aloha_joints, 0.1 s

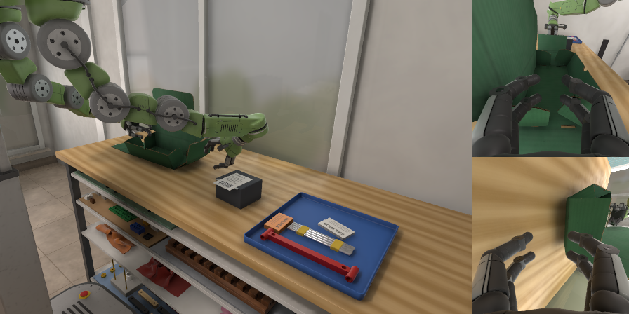R joints 29 29 34 21 94 -137 -63, 558 -282 70, 0 74 -67, -1 67 74, 55, tips 19 -35 146, 18 36 146, -18 35 147, -18 -35 146. L joints 22 23 35 16 119 -133 28, 557 142 96, 2 -97 -25, -100 -2 2, 33, tips 19 25 146, 18 -24 146, -18 -22 147, -18 24 146. Torso joints 727. Base. Camera -317 -994 508, 77 53 -36, 58 -81 3
[0.380, 0.400, 0.613, 0.271, 2.073, -2.320, 0.496, 0.26, 0.019, 0.025, 0.146, 0.018, -0.024, 0.146, -0.018, -0.022, 0.147, -0.018, 0.024, 0.146, 0.514, 0.512, 0.599, 0.363, 1.648, -2.393, -1.103, 0.43, 0.019, -0.035, 0.146, 0.018, 0.036, 0.146, -0.018, 0.035, 0.147, -0.018, -0.035, 0.146, 0.727, 0.000, 0.000, 0.000]

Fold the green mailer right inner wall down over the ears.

[0.373, 0.463, 0.566, 0.222, 2.077, -2.324, 0.644, 0.26, 0.019, 0.024, 0.146, 0.018, -0.025, 0.146, -0.018, -0.033, 0.148, -0.018, 0.025, 0.146, 0.513, 0.519, 0.599, 0.352, 1.643, -2.387, -1.109, 0.44, 0.019, -0.035, 0.146, 0.018, 0.036, 0.146, -0.018, 0.036, 0.146, -0.018, -0.035, 0.146, 0.726, 0.000, 0.000, 0.000]
